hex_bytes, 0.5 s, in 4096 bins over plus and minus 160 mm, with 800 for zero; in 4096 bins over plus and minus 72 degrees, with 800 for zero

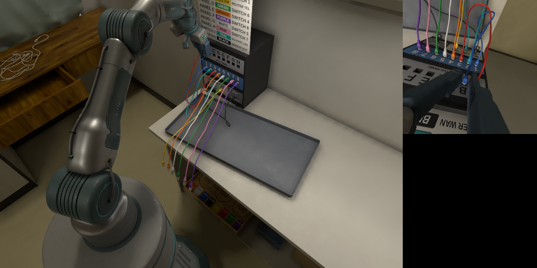R -51 662 1025, 24 93 27, -72 -1 69, 16. Base. Camera 1681, -7 77 64, 100 9 0

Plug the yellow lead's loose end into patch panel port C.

D1375F6C38B48EB717AB2800800800
